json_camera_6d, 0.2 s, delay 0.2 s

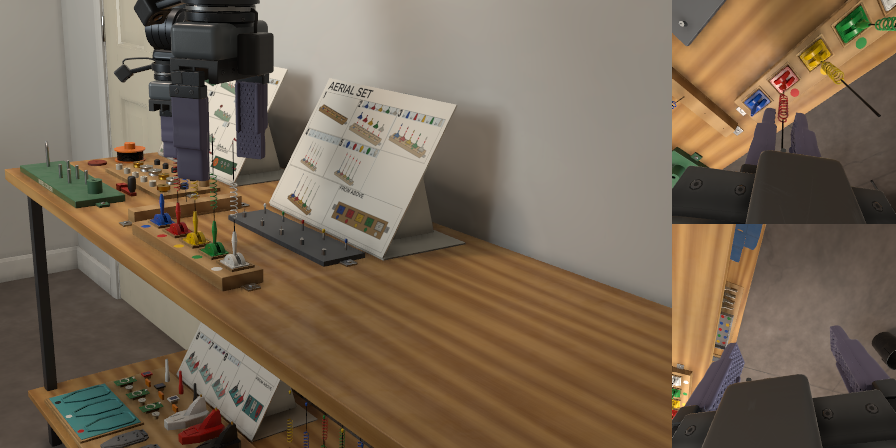R -106 -65 799, -2 96 29, -40 26 -88, 94. L -284 -133 1503, -2 96 29, -25 27 -93, 19. Base. Camera 1268, 2 -96 -29
{"right": {"position": [-0.106, -0.065, 0.799], "rotation": [0.917, 0.130, -0.377, -0.398, 0.256, -0.881], "gripper": 0.094}, "left": {"position": [-0.284, -0.133, 1.503], "rotation": [0.967, 0.088, -0.237, -0.253, 0.274, -0.928], "gripper": 0.019}, "base": [0.000, 0.000, 0.000]}

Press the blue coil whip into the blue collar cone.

{"right": {"position": [-0.105, -0.065, 0.799], "rotation": [0.917, 0.129, -0.377, -0.398, 0.256, -0.881], "gripper": 0.094}, "left": {"position": [-0.264, -0.133, 1.501], "rotation": [0.968, 0.087, -0.236, -0.251, 0.274, -0.928], "gripper": 0.019}, "base": [0.000, 0.000, 0.000]}
